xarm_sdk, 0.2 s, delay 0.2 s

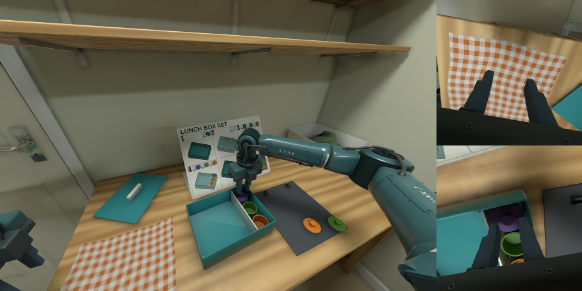R 478 -217 85, 0 1 -100, 16 -99 -1, 25. L 323 300 148, 1 0 -100, 100 5 1, 42. Base. Camera 117 -23 500, 84 -23 -49, -26 -97 0
right.set_servo_cartesian([478.2, -216.9, 85.0, -179.7, -0.3, 9.3])
right.set_gripper_position(196)
left.set_servo_cartesian([322.8, 300.1, 148.5, 179.5, 0.1, 93.0])
left.set_gripper_position(328)
base.move(0.0, 0.0, 0.0)

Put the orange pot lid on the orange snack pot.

right.set_servo_cartesian([430.6, -276.3, 114.5, -179.7, -0.2, 9.3])
left.set_servo_cartesian([322.6, 299.9, 148.2, 179.5, 0.1, 93.0])
